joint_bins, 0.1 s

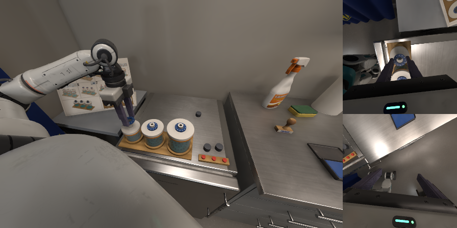R joints -22 132 35 107 -51 84 -138, 400 -300 245, 0 0 -100, -11 -99 0, 128. L joints 128 100 -110 128 -84 107 -28, 284 421 134, 0 0 -100, 85 52 0, 45. Torso joints 353. Base. Head 40 42. Camera 134 54 479, 57 48 -67, 64 -76 0

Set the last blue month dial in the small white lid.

128 128 128 128 128 128 128 255 129 128 127 128 128 128 128 74 128 128 128 128 128 128
